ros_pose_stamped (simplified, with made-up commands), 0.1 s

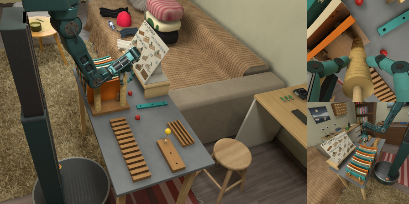R 395 210 988, 0 -1 -100, 45 -89 1, 34, tips 0 -25 152, 22 13 152, -22 13 152. Base. Camera 27 -1074 2014, 31 68 -66, 94 -32 11
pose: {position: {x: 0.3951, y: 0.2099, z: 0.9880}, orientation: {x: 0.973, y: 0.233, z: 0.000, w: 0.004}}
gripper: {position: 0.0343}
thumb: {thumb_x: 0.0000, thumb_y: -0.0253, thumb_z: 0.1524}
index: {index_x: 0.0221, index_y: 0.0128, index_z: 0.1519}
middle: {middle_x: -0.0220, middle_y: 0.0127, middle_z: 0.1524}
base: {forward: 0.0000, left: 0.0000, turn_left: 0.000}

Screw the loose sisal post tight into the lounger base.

pose: {position: {x: 0.3950, y: 0.2093, z: 0.9880}, orientation: {x: 0.990, y: 0.143, z: 0.000, w: 0.004}}
gripper: {position: 0.0180}
thumb: {thumb_x: 0.0000, thumb_y: -0.0043, thumb_z: 0.1424}
index: {index_x: -0.0019, index_y: -0.0012, index_z: 0.1379}
middle: {middle_x: 0.0040, middle_y: -0.0023, middle_z: 0.1364}
